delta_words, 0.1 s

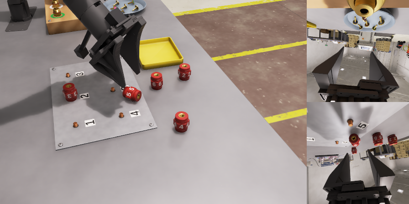R -62 374 557, 64 67 -37, 50 0 87, 54. L -162 328 1043, 89 46 4, -2 -7 100, 75. Camera 435, -1 63 78, 100 2 0

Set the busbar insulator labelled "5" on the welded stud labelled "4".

R left 1 down 5 tipaway 0 L right 0 tipaway 0
